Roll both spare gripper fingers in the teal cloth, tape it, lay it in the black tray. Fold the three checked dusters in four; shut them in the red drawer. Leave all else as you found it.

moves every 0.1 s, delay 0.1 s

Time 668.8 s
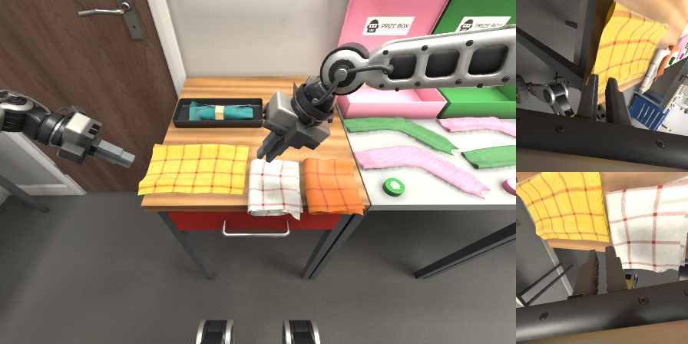C552 R503586329450587500587550501011e592519298 L424602339575566500566425500011e380538272 E500552

R519487498500500491500 L500503510
R519487498499500491500 L500503509500500499500
R517488498499500492500 L500503508
R510493499 L500502506500500499500
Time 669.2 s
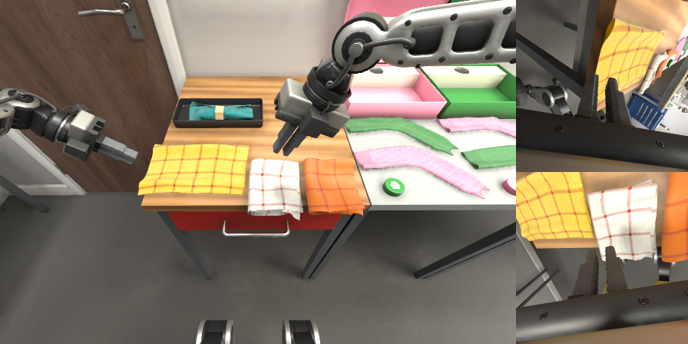C552 R511581328462593500593538501011e594512296 L424603343576565500565424501011e383540277 E500552

hold
R500500500500499499500
hold
R500500500500500500500
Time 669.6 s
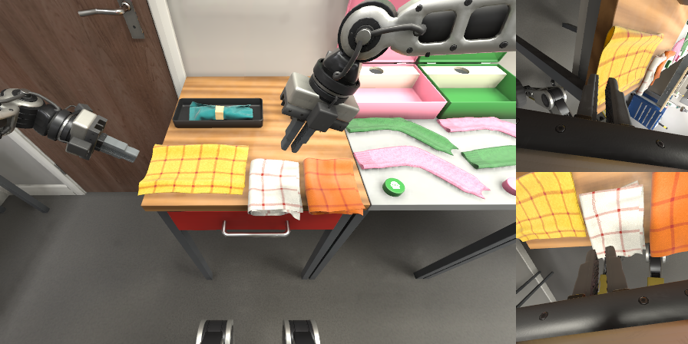C552 R514579328466594500594534501011e594511295 L424604344577564500564423500011e385541278 E500552

L500500500500499500539
hold
hold
hold
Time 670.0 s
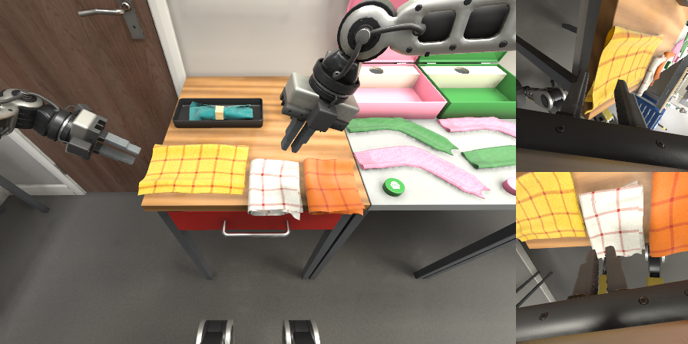C552 R514579328466594500594534501011e594511295 L424604344577564500564423501049e384541278 E500552

hold
hold
R508499497500500497500 L503503498
R517497494500500494500 L505505496
R520496493500500493500e507489492 L506506495501500500500
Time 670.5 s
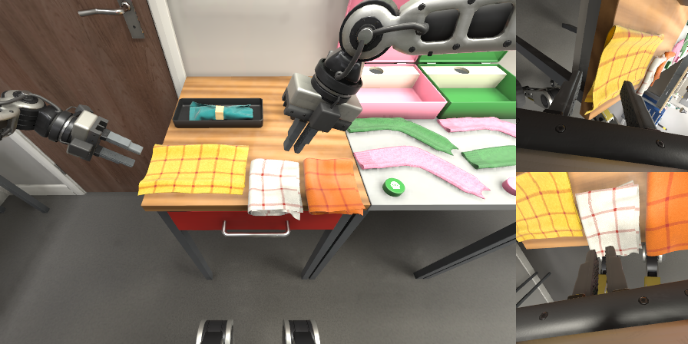C552 R516579327469595500595531501011e595510295 L425605344577564500564423501050e384541277 E500552

R520497493500500493500e506489492 L507506496
R520497493500500493500 L507507496
R521498493500500493500 L507507495
R520498493500500493500 L506506496
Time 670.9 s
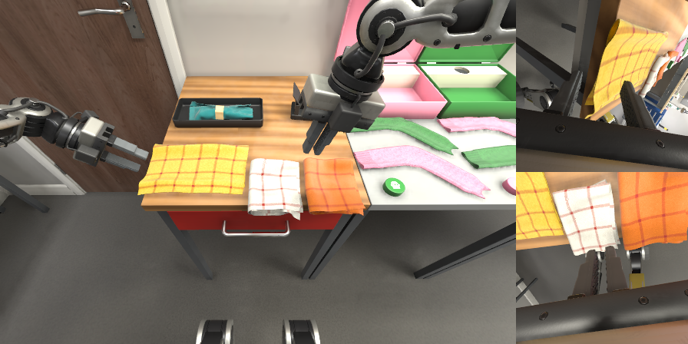C552 R525577324479598500598521501011e598506291 L428607342577564501564423500050e383541276 E500552

R519497494500500493500 L506505497
R518498493501500494500 L506506498
R517499493502501496500 L506506498
R517500493502501496500 L506505499
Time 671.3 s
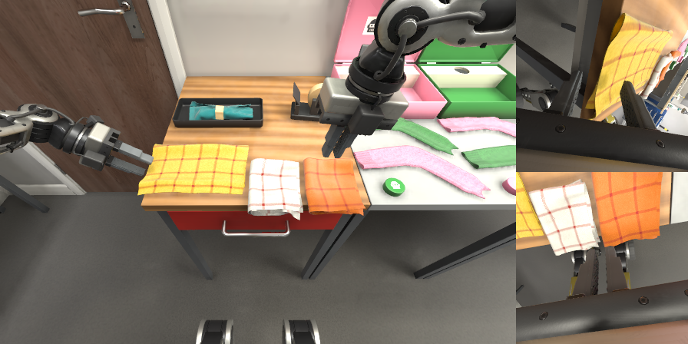C552 R533576321488599501599512501011e601504288 L430610341577564501564423500050e383542276 E500552

R517500493502500496500 L505504500
R516500494502500496500 L505505501
R515500493502500496500 L505505500
R516500493503500496500 L505504500
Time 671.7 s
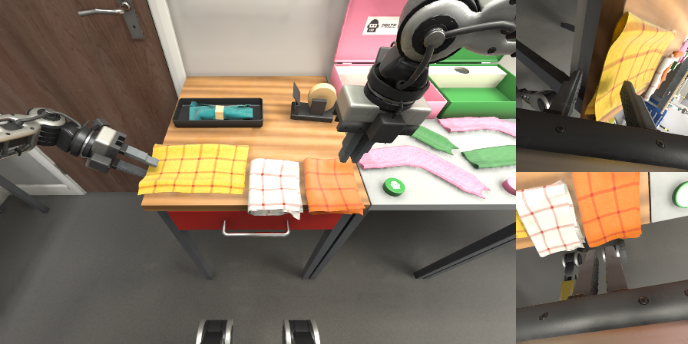C552 R540576318493600505600507501011e605503284 L433612341577564501564423500050e384543276 E500552

R516500493503500496500 L505504500
R516500493502500496500 L505505500
R515500494502500497500e507498490 L505505500
R509500496501500498500 L503503500
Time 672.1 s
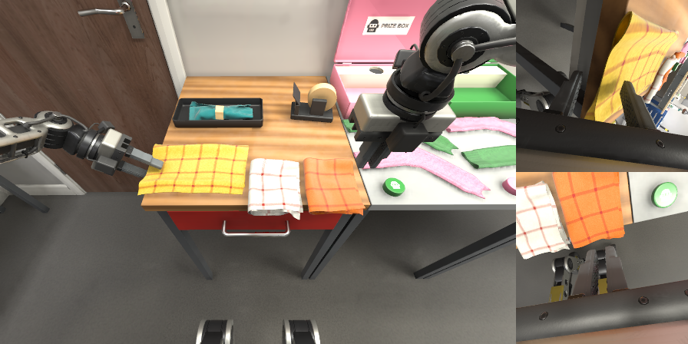C552 R547576315499600509600501501011e609504279 L435614341577564501564423500050e385544277 E500552

R503500499
hold
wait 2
L500500500
L500501500
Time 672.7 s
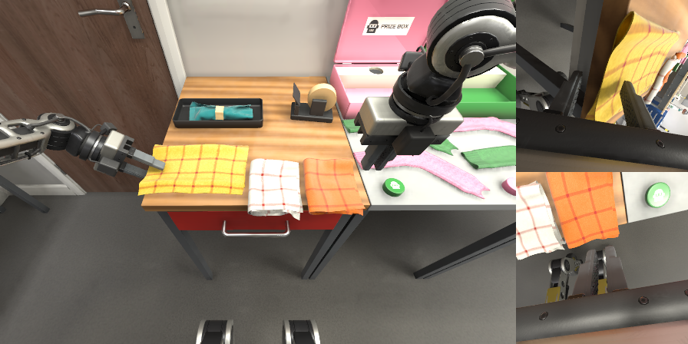C552 R549576315500600509600500501011e611503277 L436615341577564501564423500050e385545277 E500552

L500502500
L500502500
L500502500
L500502500
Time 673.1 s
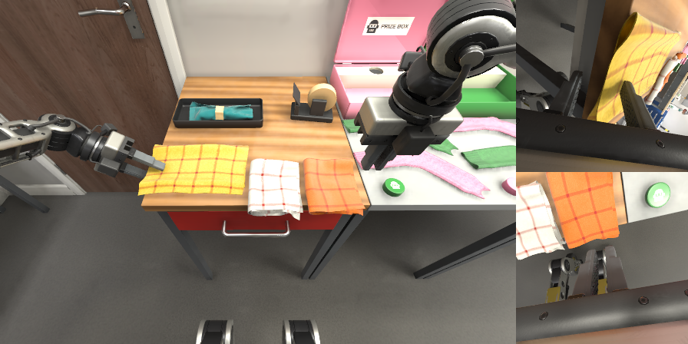C552 R549576315500600509600500501011e610503277 L435615341577564501564423500050e385545277 E500552

L500502501
L500503500
L500503500
L500504500
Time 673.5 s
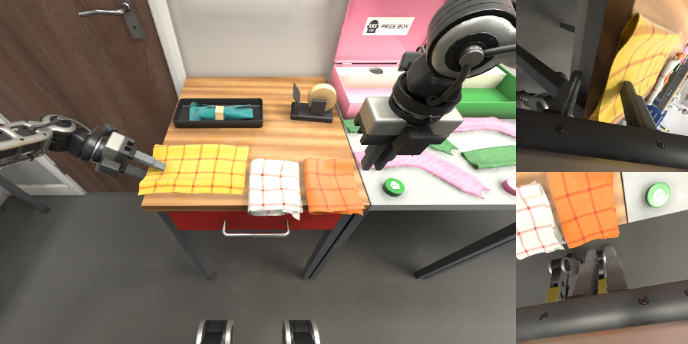C552 R549576315500600509600500501011e610503278 L435616341577564501564423500051e386546278 E500552

hold
L500500500
hold
hold
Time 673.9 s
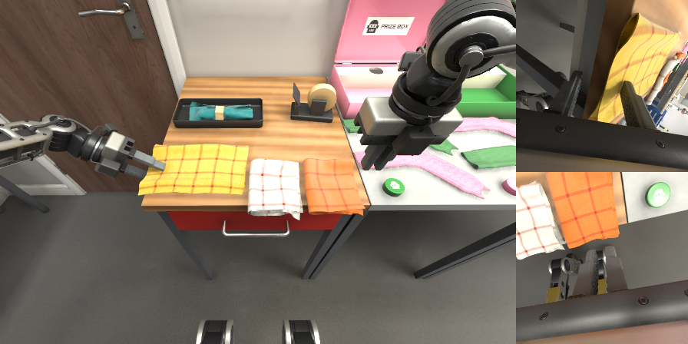C552 R549576315500600509600500501011e610503277 L436616341577564501564423500050e386546278 E500552

hold
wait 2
L498501500
L497501500
L497501500
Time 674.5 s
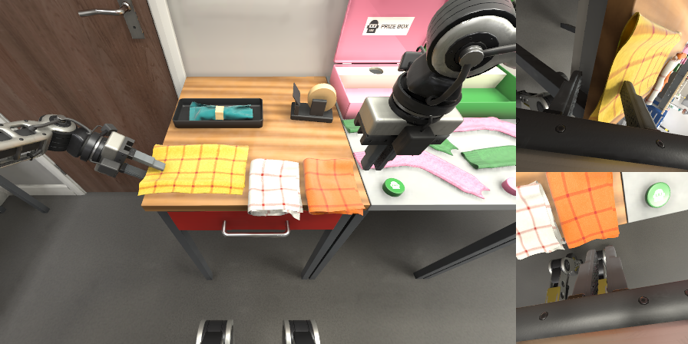C552 R549576315500600509600500501011e610503277 L435616341577564501564423500050e386546278 E500552

L496501500500500501500
L496501500
L496501500
hold
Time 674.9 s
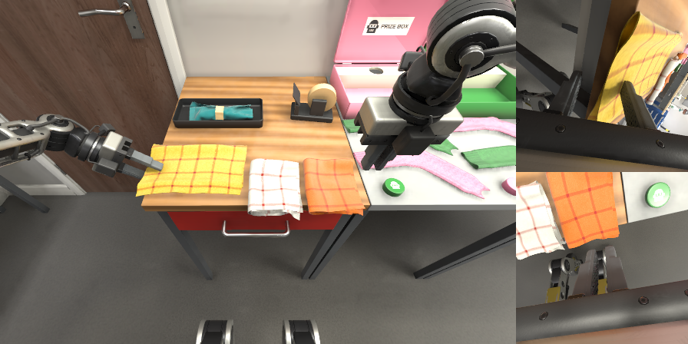C552 R549576315500600509600500501011e610503277 L434616341576564501564424500050e385546278 E500552

hold
hold
L498496499
L497491499
L497488500
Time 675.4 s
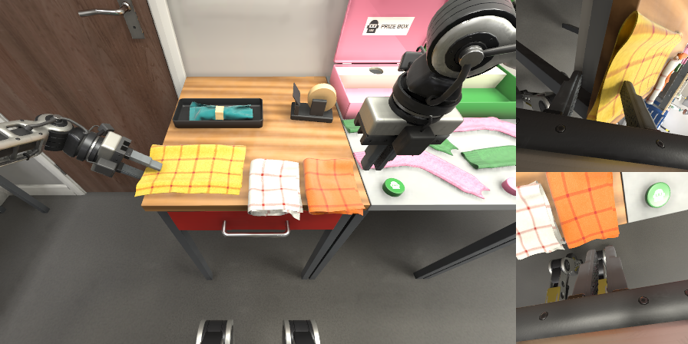C552 R549576315500600509600500501011e610503277 L433615341576565501565424500050e385545277 E500552

L498488500
L499493499
L499497500
hold
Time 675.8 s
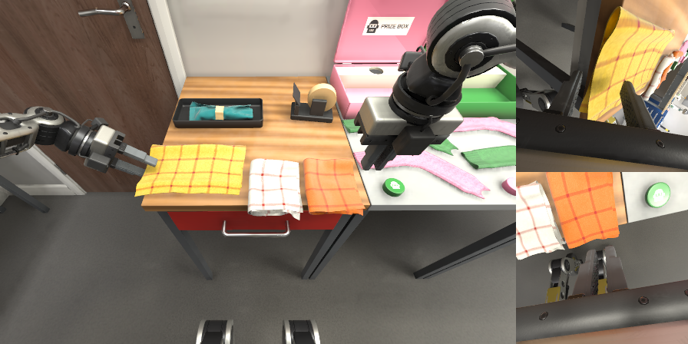C552 R549576315500600509600500501011e610503277 L432611340576565501565424500050e383543276 E500552

hold
L500500500499500500460
L500500500499500500460
L500501500500500500460
